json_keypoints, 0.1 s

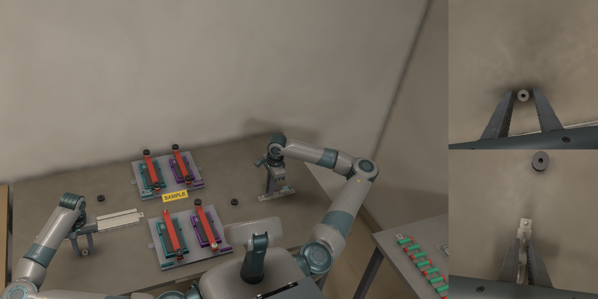R 537 -358 39, 0 0 -100, 100 -8 0, 14. L 539 429 14, 0 0 -100, 13 99 0, 38. Base. Camera -544 415 1379, 68 -34 -65, -41 -91 5
{"right": {"points": [537.2, -357.7, 159.4, 520.0, -356.5, 39.5, 553.9, -359.3, 39.4]}, "left": {"points": [539.0, 428.6, 134.2, 542.6, 457.6, 14.3, 534.8, 400.2, 14.2]}, "base": [0.0, 0.0, 0.000]}

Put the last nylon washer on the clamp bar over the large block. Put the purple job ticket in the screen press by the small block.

{"right": {"points": [536.8, -358.0, 152.6, 519.9, -356.6, 32.6, 553.8, -359.4, 32.6]}, "left": {"points": [539.1, 428.3, 133.0, 542.9, 457.3, 13.1, 535.1, 399.9, 13.0]}, "base": [0.0, 0.1, 0.000]}
